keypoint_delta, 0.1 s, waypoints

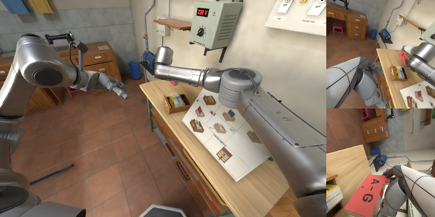R 59 362 724, 59 72 37, -52 -1 85, 104, tips 8 -18 130, 25 119 131, 6 117 132, -11 115 131. L -153 274 387, 78 62 10, 38 -34 -86, 104, tips 9 10 133, 25 -112 135, 6 -113 135, -11 -113 131. Base. Camera 1394, 0 69 72, 100 0 0

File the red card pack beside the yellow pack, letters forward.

R477565456492498446551500473t502527507i498486504m500493501 L500500500501500499501499500 B500500500
